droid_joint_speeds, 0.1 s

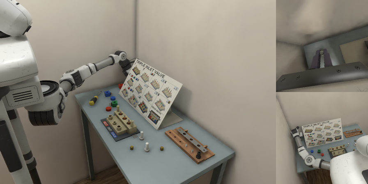R joints -64 86 75 56 95 72 15, 876 396 40, 47 -4 -88, -8 -100 0, 12. Torso joints 545. Base. Camera 208 -750 646, 46 75 -47, 86 -51 1

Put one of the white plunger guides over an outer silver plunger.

[-0.05, 0.02, -0.01, 0.10, 0.00, 0.03, -0.05, 0.93, 0.000, 0.000, 0.000, 0.00]
